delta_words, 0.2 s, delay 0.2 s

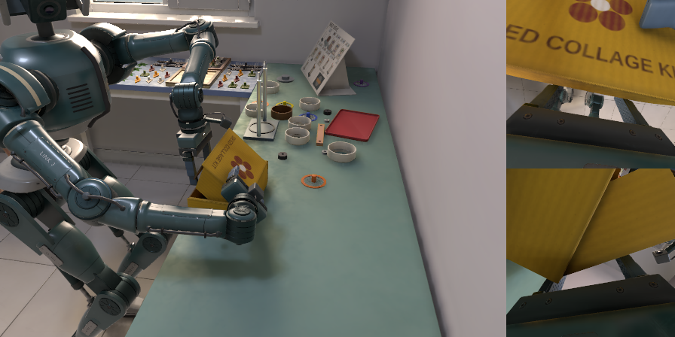R -17 557 854, 5 16 99, -63 -76 16, 82. L -140 558 924, 10 100 -2, -26 0 -97, 94. Base. Camera 1415, 0 51 86, 100 0 0

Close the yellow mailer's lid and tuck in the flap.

R tipaway 0 L left 23 up 15 away 7 tipleft 1 B500500500
